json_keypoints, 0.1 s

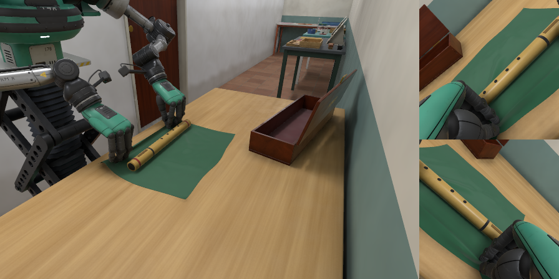R 424 -99 795, 0 -1 -100, 99 16 0, 0, tips 15 40 125, 22 51 126, 4 48 126, -12 47 122, -27 49 109. L 422 109 796, -1 -1 -100, -99 13 1, 0, tips 14 -37 126, 22 -49 125, 4 -47 125, -12 -47 122, -27 -49 109. Base. Camera 864 -473 1134, -40 78 -48, 88 47 2
{"right": {"points": [424.3, -98.0, 915.3, 414.6, -100.3, 795.3, 434.3, -97.1, 795.3], "thumb": [14.9, 39.9, 125.0], "index": [21.6, 51.2, 126.0], "middle": [3.6, 48.4, 125.6], "ring": [-12.3, 47.0, 121.5], "little": [-27.1, 48.7, 109.1]}, "left": {"points": [422.7, 110.8, 915.5, 411.8, 110.4, 795.6, 431.6, 107.7, 795.4], "thumb": [14.5, -37.3, 125.7], "index": [22.0, -48.8, 125.0], "middle": [3.7, -46.8, 125.5], "ring": [-12.4, -47.3, 121.9], "little": [-27.1, -48.9, 109.1]}, "base": [0.0, 0.0, 0.000]}

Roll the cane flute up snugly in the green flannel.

{"right": {"points": [427.8, -98.3, 922.5, 417.7, -100.7, 802.5, 437.4, -97.5, 802.5], "thumb": [16.8, 58.0, 118.2], "index": [20.3, 41.8, 122.5], "middle": [4.3, 44.1, 123.3], "ring": [-12.0, 47.7, 121.4], "little": [-27.5, 49.4, 109.0]}, "left": {"points": [426.3, 112.1, 922.2, 415.5, 112.0, 802.2, 435.3, 109.4, 802.1], "thumb": [16.2, -58.5, 118.3], "index": [20.4, -40.4, 121.8], "middle": [4.0, -42.9, 123.7], "ring": [-12.4, -47.5, 121.9], "little": [-27.5, -49.7, 109.1]}, "base": [0.1, 0.0, 0.000]}
